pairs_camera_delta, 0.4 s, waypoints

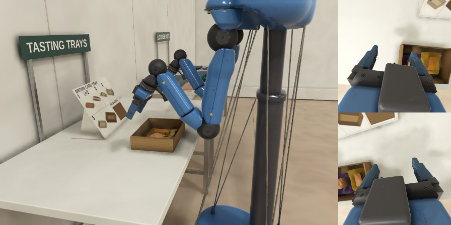R -40 -148 1667, -47 81 36, 23 -28 93, 94. L -150 0 1188, -46 79 40, 30 -28 91, 90. Base. Camera 531, -2 -96 -28

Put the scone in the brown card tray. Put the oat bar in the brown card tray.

R: position x=-1 y=-39 z=-11 rotation rx=+0.0 ry=+0.0 rz=-0.1 | L: position x=-2 y=-39 z=-11 rotation rx=-0.1 ry=+0.1 rz=-0.3 | base forward=+0 left=+0 turn_left=+0.0
